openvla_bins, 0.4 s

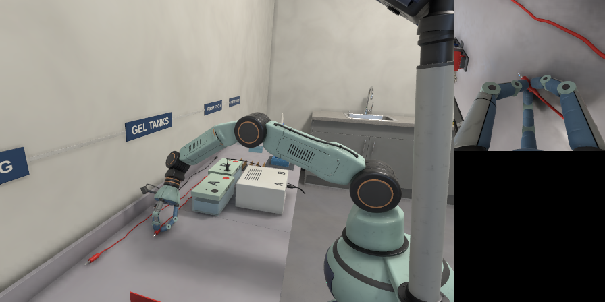R -241 272 893, -20 91 -37, 21 41 89, 8, tips 0 -10 143, 12 4 143, -12 4 143. Base. Camera 542, 3 -96 -29

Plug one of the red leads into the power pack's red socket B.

128 107 122 128 128 128 0 128 127 129 127 128 128 129 128 128 128 128 128
